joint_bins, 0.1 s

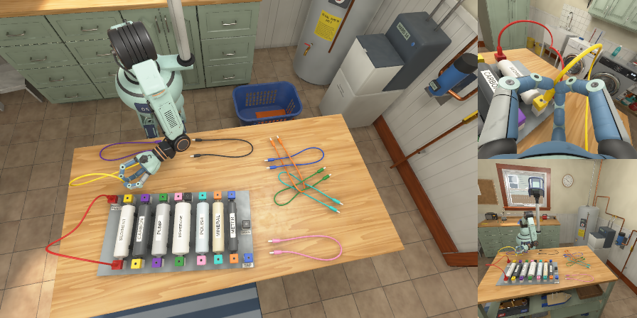R joints -19 47 113 78 -82 86, 539 -65 152, 53 -84 -10, -84 -50 -20, 3, tips 0 -15 133, 3 2 131, -6 8 131. Torso joints 304. Base. Camera 884 261 937, -42 12 -90, 18 98 4

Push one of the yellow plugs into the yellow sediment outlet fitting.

132 135 122 124 127 122 0 128 128 128 128 128 128 128 128 128 128 128 128 128
